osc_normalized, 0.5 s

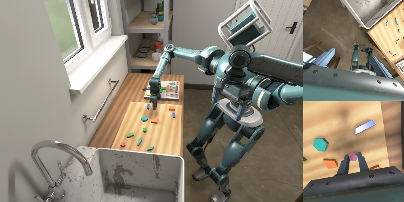R 387 -353 62, -1 0 -100, -69 -72 0, 26. L 381 239 451, 0 0 -100, 0 -100 0, 110. Base. Camera 867 614 887, -35 -74 -58, -90 44 -3

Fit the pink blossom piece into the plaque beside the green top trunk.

[-0.195, -0.587, 0.094, 0.004, -0.005, 0.224, 0.99, 0.000, 0.000, 0.000, 0.000, 0.000, 0.000, -1.00, 0.000, 0.000, 0.000]
